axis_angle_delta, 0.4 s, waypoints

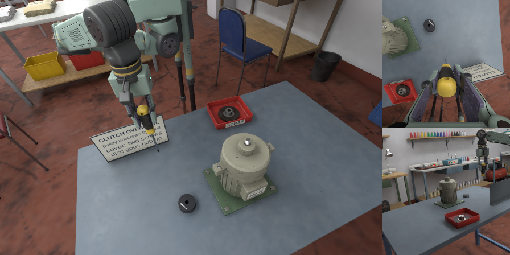R 666 -154 266, 0 0 -100, -26 -97 0, 31. Base. Camera 1074 -124 628, -66 16 -74, 32 95 -8

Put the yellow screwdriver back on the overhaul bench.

position: -2.4 -12.2 -8.8; rotation: -0.02 0.01 1.00 19.9; gripper: 2.2
